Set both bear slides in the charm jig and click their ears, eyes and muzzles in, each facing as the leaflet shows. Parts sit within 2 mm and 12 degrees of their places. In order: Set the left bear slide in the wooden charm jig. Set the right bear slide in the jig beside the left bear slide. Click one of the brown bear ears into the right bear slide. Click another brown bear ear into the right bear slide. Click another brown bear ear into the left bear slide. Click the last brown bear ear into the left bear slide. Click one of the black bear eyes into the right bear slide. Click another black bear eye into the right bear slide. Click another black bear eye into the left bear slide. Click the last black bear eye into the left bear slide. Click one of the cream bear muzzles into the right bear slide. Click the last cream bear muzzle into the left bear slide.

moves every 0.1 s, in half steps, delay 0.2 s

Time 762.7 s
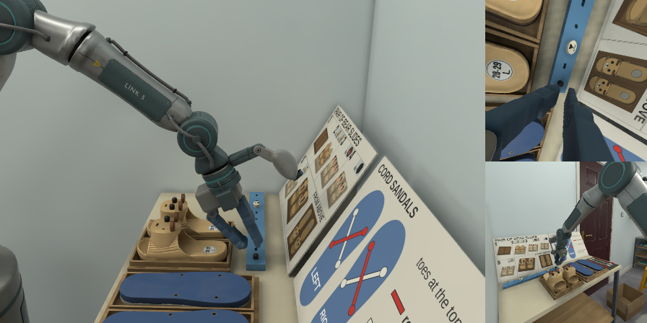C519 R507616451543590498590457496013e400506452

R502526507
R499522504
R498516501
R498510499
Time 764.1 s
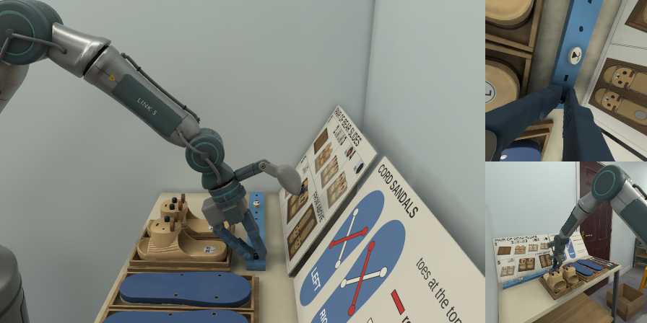C519 R509623454543590498590457496009e404509452

R498478499
R498468501
R496456501500498500500
R489430501500492500500
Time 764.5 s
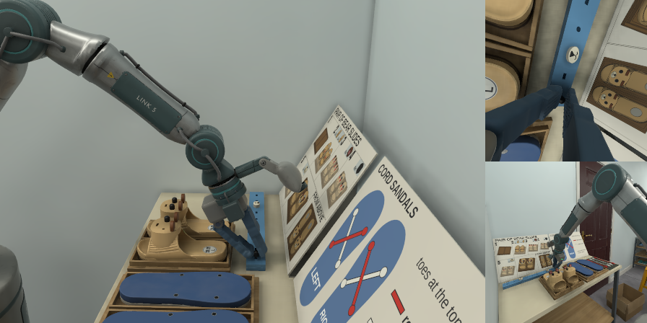C519 R509621454543590498590457496009e402508452

R479410500501480498500
R458404503501460498500
R437414503501440498500
R424436504501426496500
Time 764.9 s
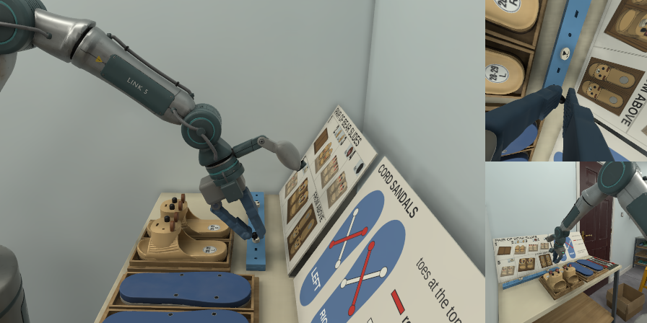C519 R507606454543590502590457505009e392501451

R420458505503420497500
R418476504502416499500
R415484506502414499500
R411490507504412499500
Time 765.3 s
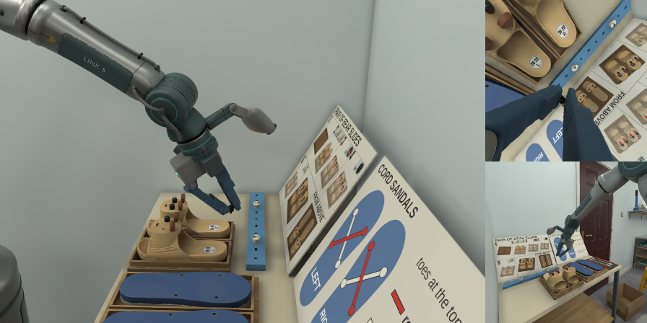C519 R491594454538589524574455550009e380496446

R409494506504412499500
R418500504504420501500
R429508503504430501500
R448514502501450502500
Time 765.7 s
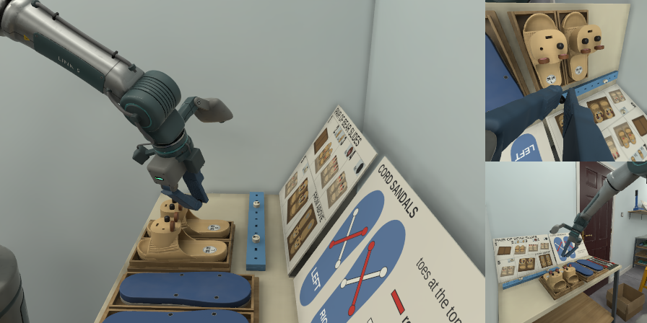C519 R474593455518588543531453583009e378495443

R466516501501470502500
R483512502501486502500
hold
hold
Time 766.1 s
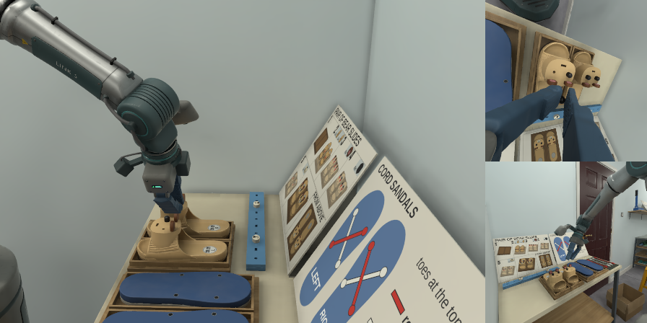C519 R465596455503588548504452588009e380496442

R498498499499500502500
hold
R496498501
R485500500
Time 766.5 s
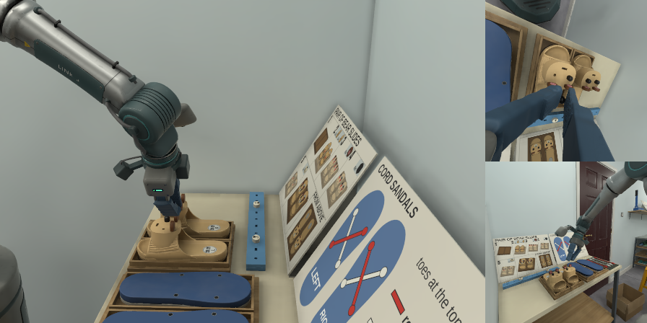C519 R465596455502588548504452588009e380496442

R475502501498502499500
R466510501498504499500
R466518501500504500500
R475528499
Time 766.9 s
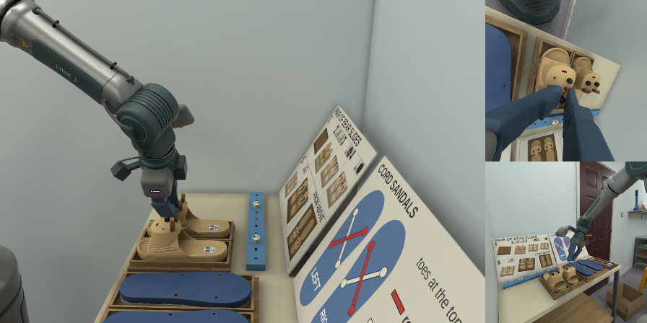C519 R462597455502588547505453588009e377495443

R487530501
R496526501
R498518501
R498512501
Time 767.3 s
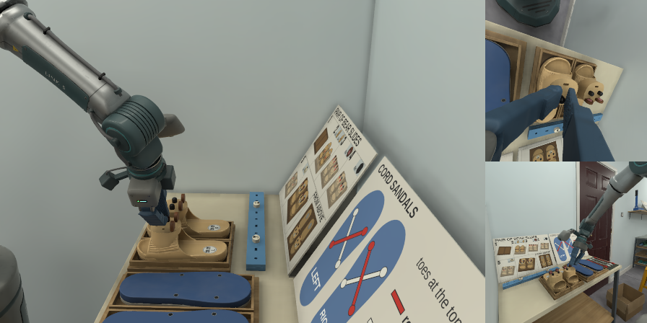C519 R458603455503588548506452588009e378495442

R498508501
R498508499
R498508499
hold
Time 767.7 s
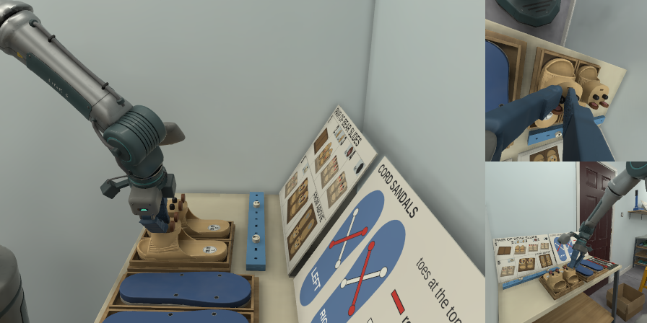C519 R458606455503588548506452588009e379496442

hold
R498498501500498500500
R499496504500496500504
R499496504500496500500
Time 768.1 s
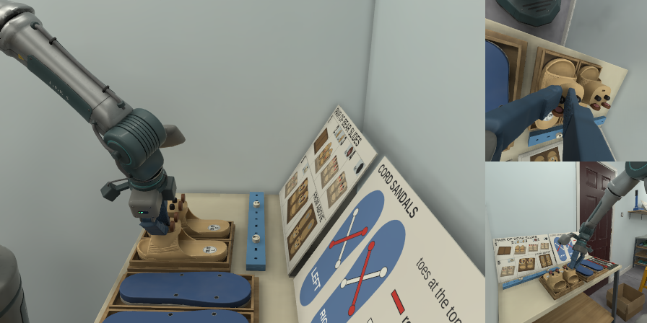C519 R458607455503588548506452588009e380496442

hold
R496486499
R498476499
R499464504498494499497
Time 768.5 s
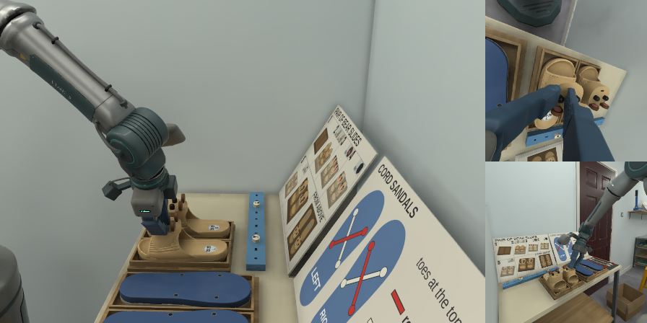C519 R458606456501588548504452588013e380496442

R504460509498484499500
R515464523498462499500
R528474535496440499518
R537486545494422498500
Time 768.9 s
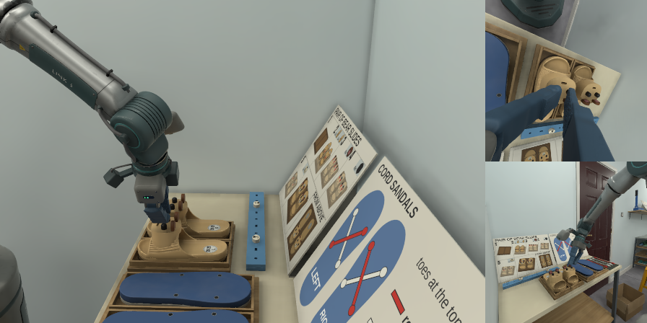C519 R459599457498588547497453588010e378495443

R538492550493414496500
R538498552493410496500
R538502552495410495500
R540508552495410495500
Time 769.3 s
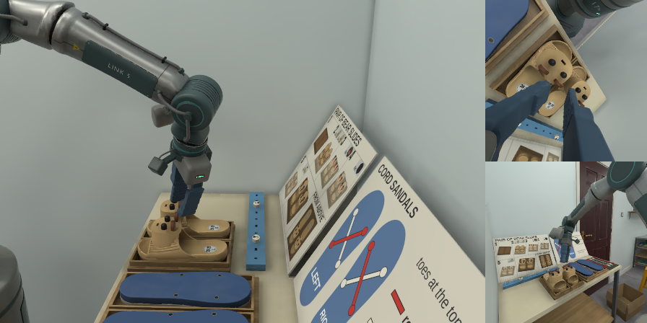C519 R468597467473591532443458571028e396504449

R540508550496410493500
R540510552498410491500
R540510550500412492500
R540512550500412492500
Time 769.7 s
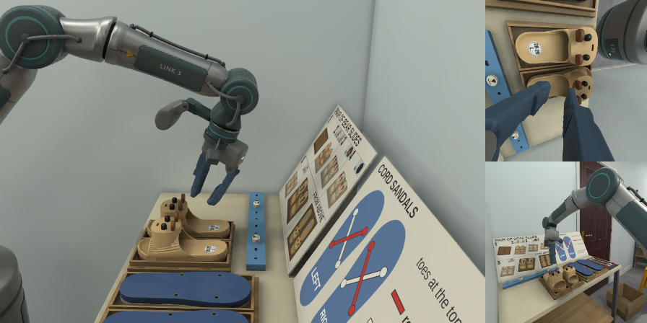C519 R477599478464593508409463521028e409514460

R540512550500410492500
R540514552503410490500
R543516553503410490500
R545518554505412491500
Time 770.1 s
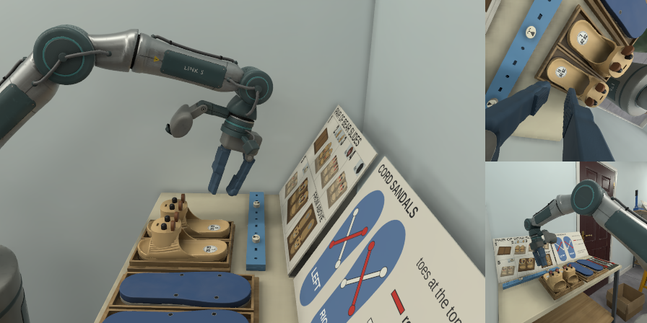C519 R485601487469594489411467468028e414520468

R546520558506412493500
R548524559508412494500
R551528562508412494500
R550532559508426494500
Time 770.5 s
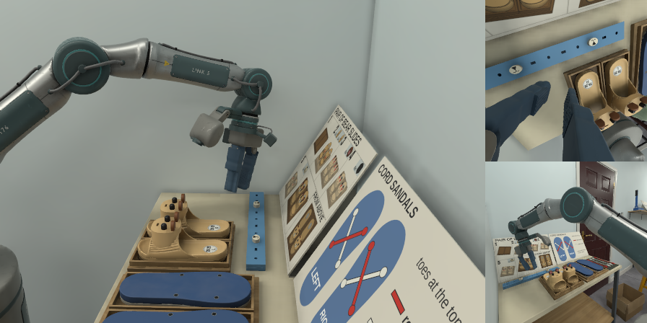C519 R496606501486596477454473415028e418529481

R545534554505442495500
R533530538503464497500
R520522526503484497500
R509510513503496497500
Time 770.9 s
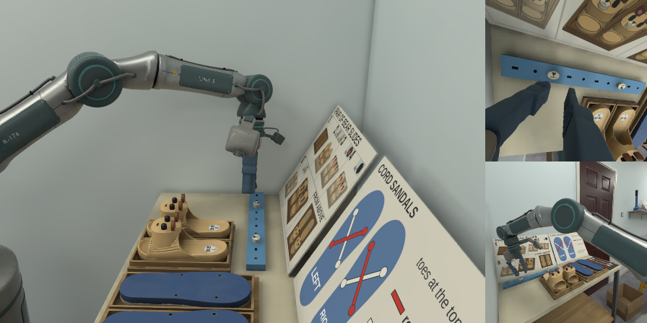C519 R505613511497597476492476403028e420535486

hold
hold
hold
R496498499500500500500
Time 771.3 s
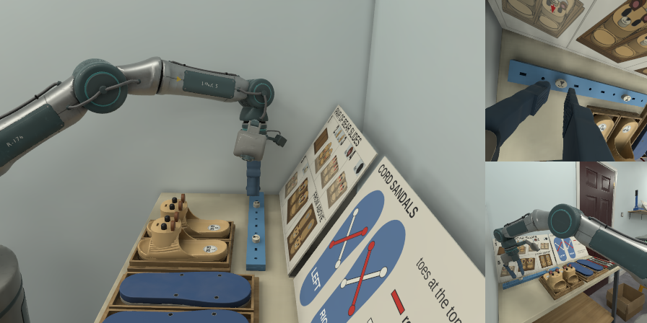C519 R507615513499597477496477403028e422539488

R497500497
R498512493
R499524489500502500500
R498530491
R497528495
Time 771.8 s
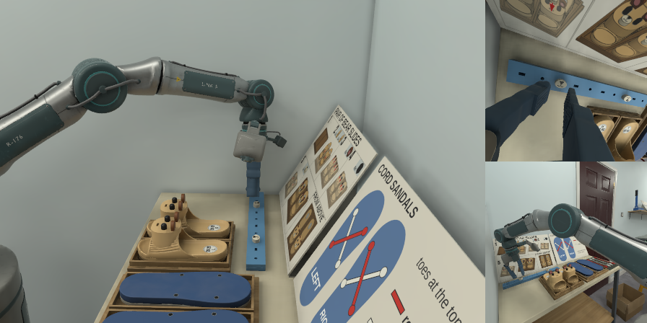C519 R507616513499597477496477403028e422539487

R496522499
R498514501
R498506501
hold
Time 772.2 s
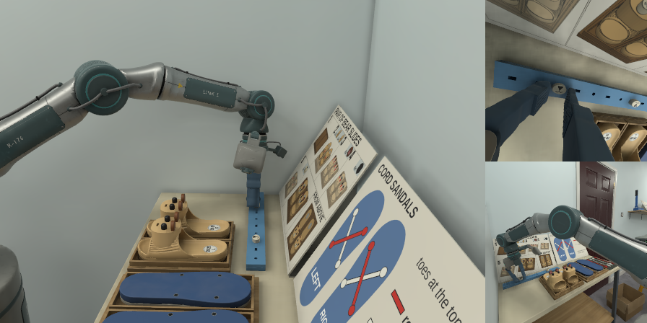C519 R507623512499597477495477403028e423540487

hold
R496502499500500500491
hold
hold
hold
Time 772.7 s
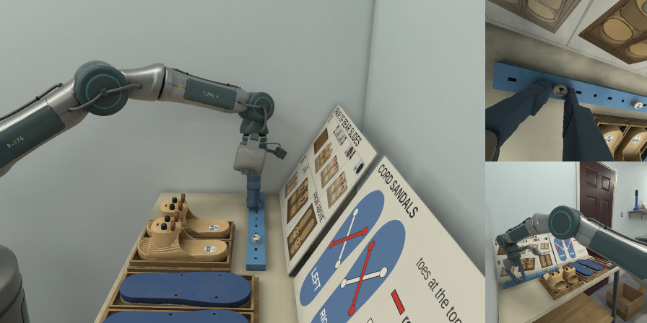C519 R507623512499598478495478403027e423540487

hold
hold
R498500499500500500495
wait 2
R496494499
R496488499
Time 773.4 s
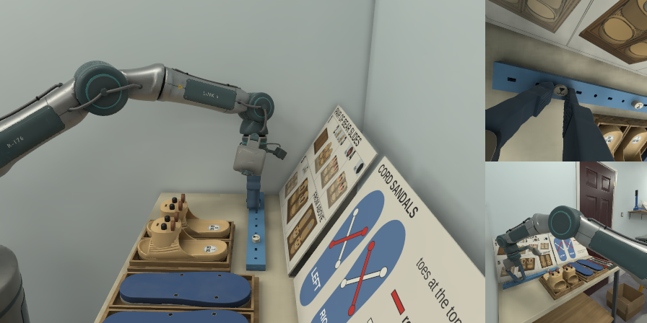C519 R507623512499597478495478403022e423540487

R498484499
R498480499
R496470499
R494456498
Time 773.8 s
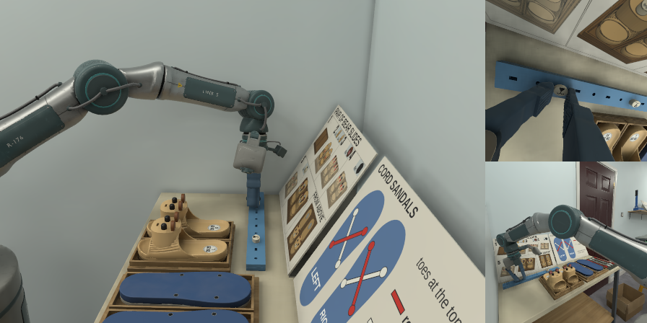C519 R507621512499597478495478403022e423539487

R487430494
R475410487
R450406470
R425416457
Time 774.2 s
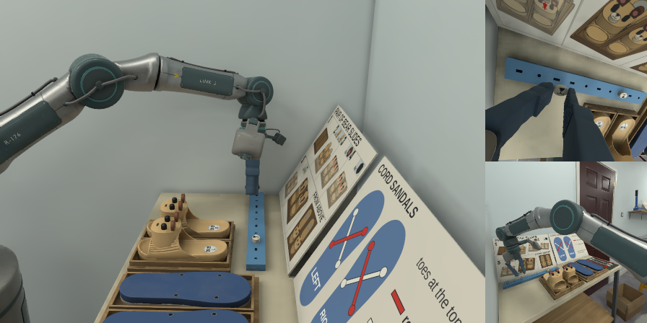C519 R506611511499597478495478403022e421536486

R405434445
R397454438498500501500
R391474435
R389484434
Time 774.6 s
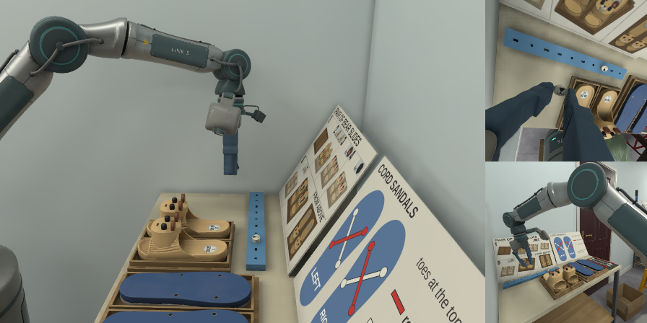C519 R487595500500598478495478403022e402512477

R390488432
R391492435
R402498440
R414506450
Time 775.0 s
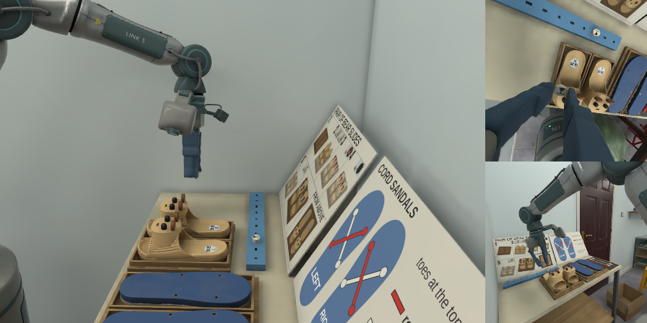C519 R465592486500597478496478403022e382498467

R441514465
R468516481
R488510492
hold
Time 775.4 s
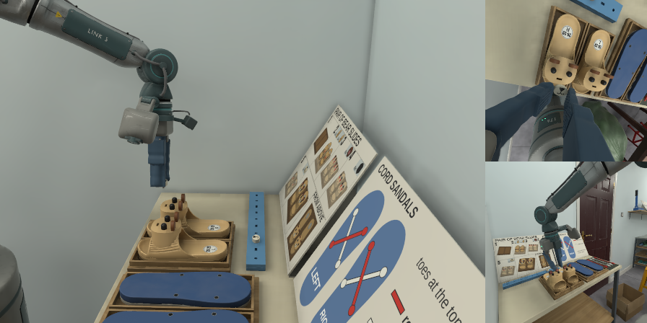C519 R453595478499597477496477403022e372493462

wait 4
R498498499
hold
hold
R507510498500498500500
R511522497
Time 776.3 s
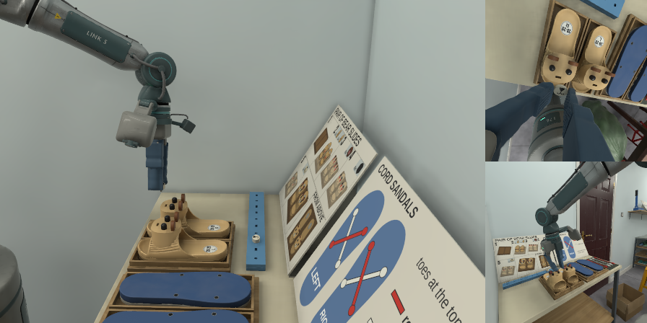C519 R452595478499597477496477403022e372493462

R511530497500498500500
R504530499
R500526500
R496520499
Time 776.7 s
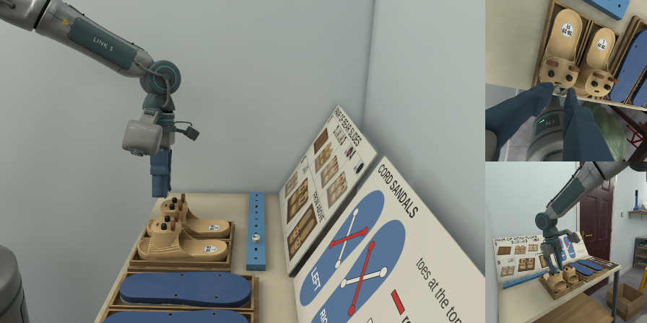C519 R454600477499597477497477403022e375494463

R496514499
R498510499
R498508499
R498506499
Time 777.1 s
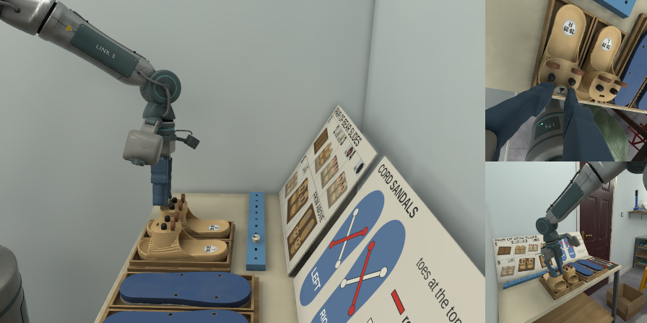C519 R454605477499597477497477403022e377495464

R498504499
hold
hold
R500500500500502500500
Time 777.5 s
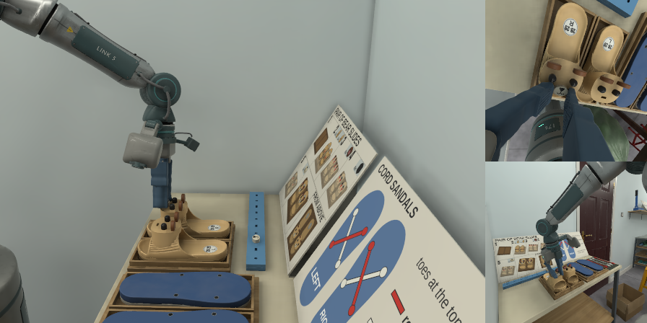C519 R454606477499597477497477403022e377495464

R500498500500504500514
R500498500500504500500
hold
R498502499500500500497
hold
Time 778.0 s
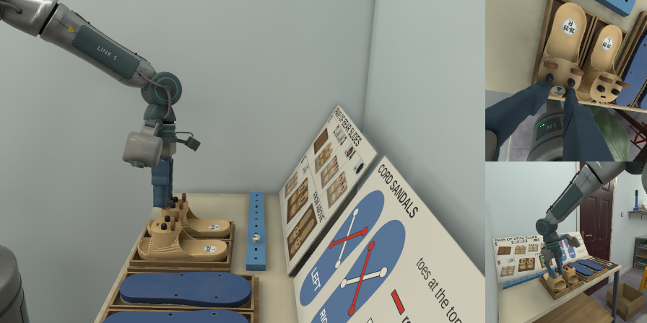C519 R455605477499597478495478403034e377495464

hold
hold
hold
hold
R496486499
